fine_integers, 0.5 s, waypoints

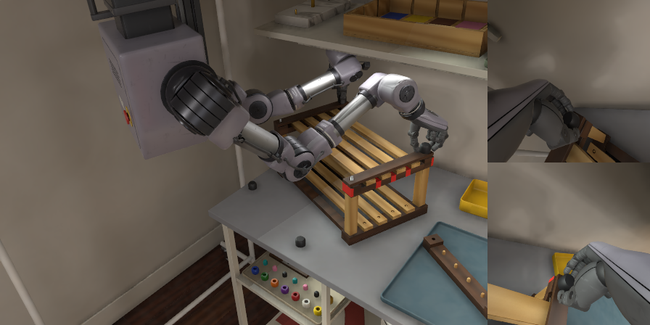R 656 -191 230, 0 1 -100, 98 -20 0, 31, tips 15 25 124, 23 71 125, 5 70 125, -12 41 57, -28 39 52. L 653 203 230, -1 -1 -100, -51 -86 1, 30, tips 15 -25 124, 23 -70 125, 5 -71 125, -12 -42 56, -27 -39 52. Base. Camera -177 -1013 924, 29 79 -54, 91 -40 -11
65598,-19103,23016,-24303,-19819,-41,3056,1508,2462,12419,2260,7062,12516,500,6975,12500,-1159,4109,5708,-2756,3939,5185,65284,20345,23022,30196,-8334,-105,3025,1463,-2497,12391,2254,-6983,12482,500,-7063,12516,-1165,-4157,5618,-2741,-3865,5186,0,0,0

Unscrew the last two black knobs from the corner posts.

65859,-19115,23083,-31125,-4371,-30,3194,1507,2316,12421,2247,7019,12514,500,6987,12497,-1143,4015,6540,-2727,3731,5884,65085,20356,23069,21570,-22817,30,3252,1462,-2283,12391,2254,-7088,12483,500,-6973,12515,-1144,-3999,6571,-2724,-3754,5874,-17,-2,-1
